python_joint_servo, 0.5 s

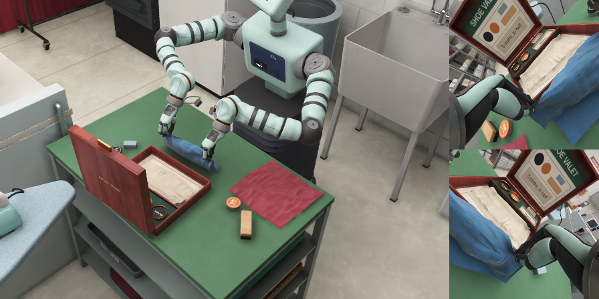R joints 98 43 -77 90 82 -82 93, 624 -51 902, 0 0 -100, 100 9 0, 1, tips 11 31 103, 16 41 105, 3 49 104. L joints 76 50 -51 101 79 -106 99, 607 145 902, -1 0 -100, -100 -9 1, 0, tips 13 -29 104, 21 -38 104, 4 -45 104. Torso joints 171. Base. Camera 1519 1047 2100, -55 -50 -67, -70 72 4
right.servo_j([1.703, 0.759, -1.351, 1.576, 1.424, -1.439, 1.631])
right.gripper.move(0.001)
right.move_thumb(0.011, 0.031, 0.103)
right.move_index(0.016, 0.041, 0.105)
right.move_middle(0.003, 0.049, 0.104)
left.servo_j([1.329, 0.864, -0.888, 1.764, 1.380, -1.849, 1.730])
left.gripper.move(0.000)
left.move_thumb(0.013, -0.029, 0.104)
left.move_index(0.021, -0.038, 0.104)
left.move_middle(0.004, -0.045, 0.104)
torso.move(0.171)
base.move(0.000, 0.000, 0.000)

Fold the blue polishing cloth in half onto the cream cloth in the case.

right.servo_j([1.643, 0.574, -1.328, 1.159, 1.243, -1.192, 1.370])
right.gripper.move(0.000)
right.move_thumb(0.014, 0.044, 0.098)
right.move_index(0.016, 0.030, 0.100)
right.move_middle(0.004, 0.048, 0.103)
left.servo_j([1.330, 0.726, -0.894, 1.411, 1.100, -1.542, 1.451])
left.move_thumb(0.015, -0.046, 0.098)
left.move_index(0.016, -0.029, 0.100)
left.move_middle(0.004, -0.043, 0.103)
